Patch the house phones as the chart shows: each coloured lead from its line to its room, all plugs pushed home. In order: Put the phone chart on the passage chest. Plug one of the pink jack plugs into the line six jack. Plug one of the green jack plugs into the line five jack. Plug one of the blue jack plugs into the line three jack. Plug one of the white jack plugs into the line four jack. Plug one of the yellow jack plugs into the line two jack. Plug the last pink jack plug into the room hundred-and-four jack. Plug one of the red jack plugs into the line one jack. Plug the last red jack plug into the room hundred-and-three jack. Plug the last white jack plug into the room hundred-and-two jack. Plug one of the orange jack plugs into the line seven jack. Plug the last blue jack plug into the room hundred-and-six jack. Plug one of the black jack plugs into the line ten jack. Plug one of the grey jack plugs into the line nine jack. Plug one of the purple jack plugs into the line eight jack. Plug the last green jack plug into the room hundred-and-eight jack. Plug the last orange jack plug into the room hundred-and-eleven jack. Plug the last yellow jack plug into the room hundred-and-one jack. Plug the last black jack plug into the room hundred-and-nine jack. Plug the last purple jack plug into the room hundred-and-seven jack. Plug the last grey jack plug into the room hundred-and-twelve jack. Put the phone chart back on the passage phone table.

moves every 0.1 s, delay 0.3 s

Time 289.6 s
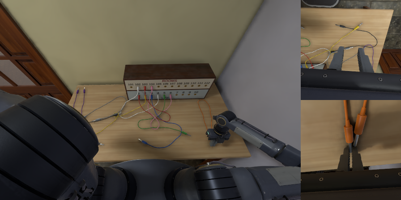C552 R593691307500597474600500499005e633612259 L401599295501599511400500504028e470532255 E500552

R493500499 L500499499
hold
hold
R500499499500500500519
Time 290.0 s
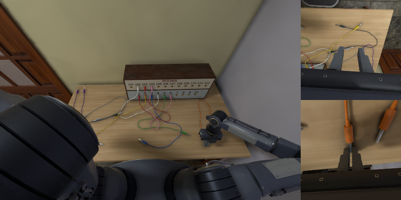C552 R583690306500597474600499500005e633610266 L401600295501599511400500504028e470532254 E500552

R500497500
R500488501
R499477503499500500514
R500469510496500500500
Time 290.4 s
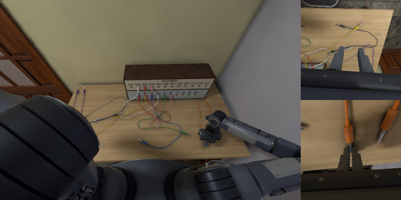C552 R583690306500597474600500500013e632610266 L401600295501599511400500504028e470532254 E500552

R500466519493500500500
R499463527491500500500
R499465529490500500500
R499465530489500500500
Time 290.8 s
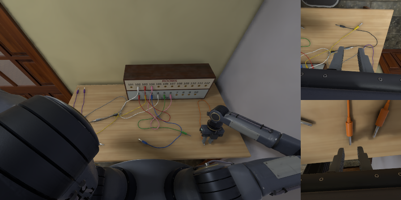C552 R583679311500595469600500499027e631603270 L401600295501599511400500504028e470532255 E500552

R500467529489500500500
R499472524491500500500
R499481517494500500500
R500489508
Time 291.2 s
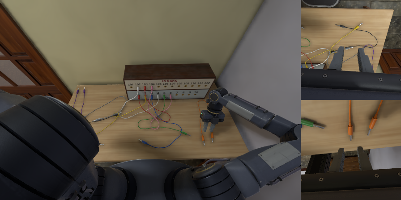C552 R583667322500590457600500499027e627600281 L401600295501599511400500504028e470532254 E500552

R500496502
hold
hold
hold
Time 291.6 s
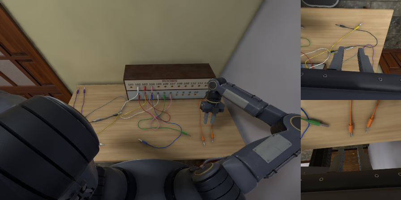C552 R583660328499587450600500500027e622598290 L401600295501599511400500504028e471532254 E500552

Re496487502
Re491473503
Re488465503
R499500499500500500500e484460504
Re482461504
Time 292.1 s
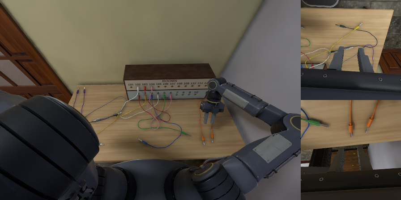C552 R583660328499587450600500500027e622596290 L401600295501599511400500504028e470532254 E500552

hold
Re495491501
R500499499
hold
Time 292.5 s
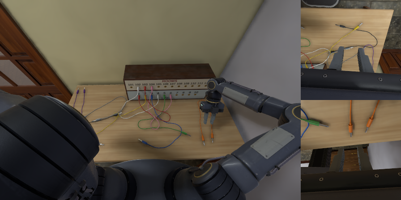C552 R583660328500587450600500500027e616581292 L401600295501599511400500504028e471532254 E500552

hold
R499491500503500500500e503499494
R499483500506500500500e507499487
R500474501509500500500e510498481
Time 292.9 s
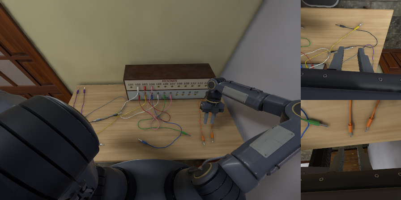C552 R583660328500587450600500500027e615580292 L401600295501599511400500504028e471532254 E500552

R500471501510500500500e508493479
R500473501509500500500
R499480500506500500500
R499489500503500500500
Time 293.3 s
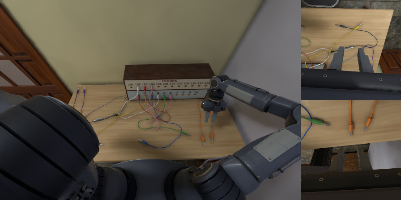C552 R583654328500590457600500500027e618580287 L401600295501599511400500504028e471532254 E500552

hold
R500499499
hold
hold
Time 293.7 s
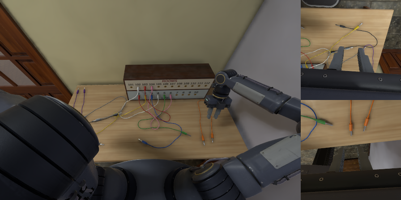C552 R583646329500594466600500500027e618575281 L401600295501599511400500504028e470532254 E500552

hold
R500498498501501500500
R502496498502503500500
R503495498502504501500
R504493498503505502500
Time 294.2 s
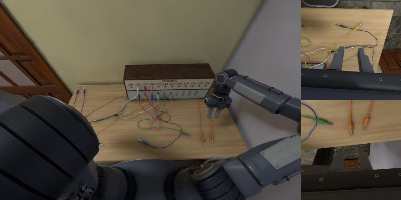C552 R583646329499594466600500499027e618575281 L401600295501599511400500504028e470532254 E500552

R505491497504506502500e504498485
R506489496504508501500e504496482
R507489495504509501500e504495480
R508487495505511502500e503493477
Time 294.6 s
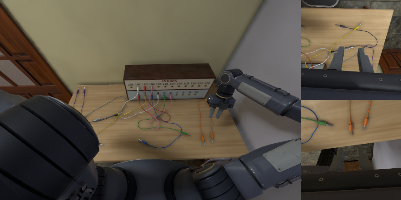C552 R585643329496595469600502493027e619574277 L401600295501599511400500504028e470532254 E500552

R509485495506512502500e502492474
R510482494507512502500e500490471
R509481493507512501500e498489470
R510480492507514501500e497488469
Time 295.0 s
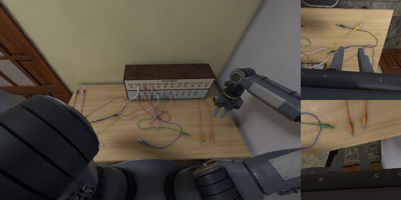C552 R588639327490597477598505479027e621572269 L401600295501599511400500504028e470532254 E500552

R510479492507515501500
R509478492507515500500
R507478492507514499500
R507477491507515499500
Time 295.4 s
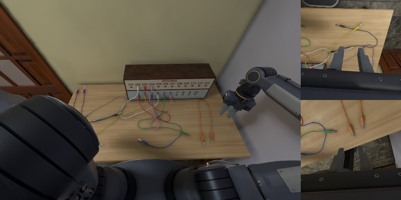C552 R593630324484598491591511460027e619566254 L401600295501599511400500504028e470532254 E500552

R506478491507515499500e482482471
R504479492506515499500e478480474
R501480493505515498500e476479478
R499482494504515498500e475480482
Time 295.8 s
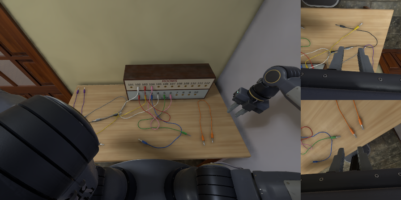C552 R596622322485599502582514445027e616561244 L401600295501599511400500504028e470532255 E500552

R498484496504514498500e473479485
R497487497503514498500e472479489
R495490498502514498500e472480493
R494494499501513499500e472481498
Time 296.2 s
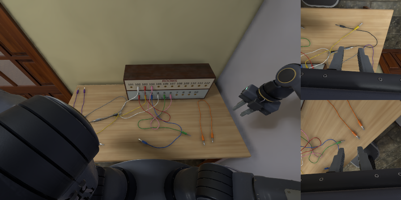C552 R597614320489599513569517430027e606552235 L401600295501599511400500504028e470532255 E500552

R493498501500512499500e473482502
R492502502500512500500e474483506
R491506503499512500500e477485509
R492509503498512501500e479486513
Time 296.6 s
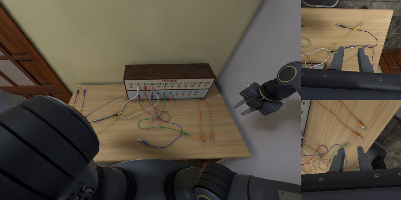C552 R595611319495598517553517417027e592542232 L401600295501599511400500504028e471532255 E500552

R492513504497511501500e481488516
R492516504497511502500e484490518
R492518504497511503500e487492519
R492519503497511504500e491494520
